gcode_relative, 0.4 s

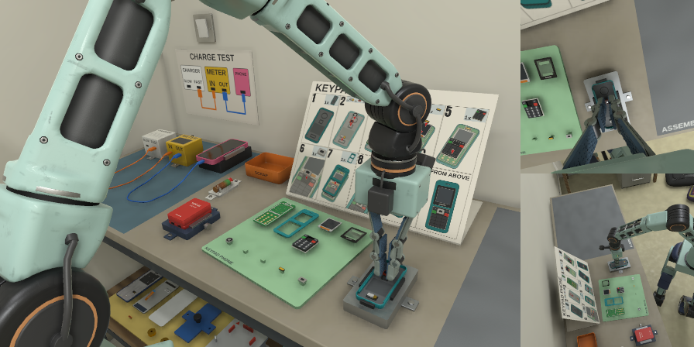R 186 -460 52, 0 0 -100, -81 -59 0, 8. Camera -275 -157 493, 88 -19 -43, -26 -96 -9

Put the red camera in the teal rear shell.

G91 G1 X0.0 Y0.0 Z-5.2 A0.0 B0.0 C0.5 S5.8
